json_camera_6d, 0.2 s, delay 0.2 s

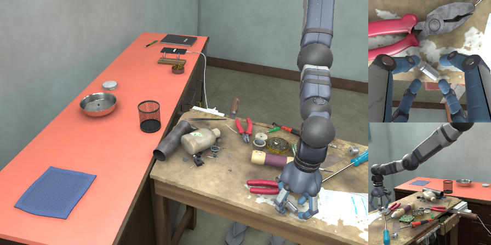R 297 226 786, 0 82 57, 45 51 -73, 50, tips 0 -33 147, 33 0 146, 0 33 146, -33 0 147. Base. Camera 667, 0 -81 -59
{"arm": {"position": [0.297, 0.226, 0.786], "rotation": [0.895, -0.253, 0.368, 0.447, 0.515, -0.732], "gripper": 0.050, "thumb": [0.000, -0.033, 0.147], "index": [0.033, 0.000, 0.146], "middle": [0.000, 0.033, 0.146], "ring": [-0.033, 0.000, 0.147]}, "base": [0.000, 0.000, 0.000]}

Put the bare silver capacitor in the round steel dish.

{"arm": {"position": [0.297, 0.229, 0.787], "rotation": [0.894, -0.252, 0.370, 0.448, 0.513, -0.732], "gripper": 0.050, "thumb": [0.000, -0.033, 0.147], "index": [0.033, 0.000, 0.146], "middle": [0.000, 0.033, 0.146], "ring": [-0.033, 0.000, 0.147]}, "base": [0.000, 0.000, 0.000]}
